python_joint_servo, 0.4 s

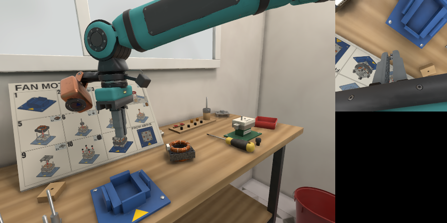R joints -52 10 92 0 78 -6, 483 547 122, 0 -1 -100, -85 53 0, 8. Camera 72 581 262, 90 -38 -22, -40 -91 -5
arm.servo_j([-0.915, 0.166, 1.614, -0.004, 1.364, -0.097])
arm.gripper.move(0.008)

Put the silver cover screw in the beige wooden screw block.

arm.servo_j([-1.010, 0.311, 1.438, -0.006, 1.390, 0.139])
arm.gripper.move(0.000)
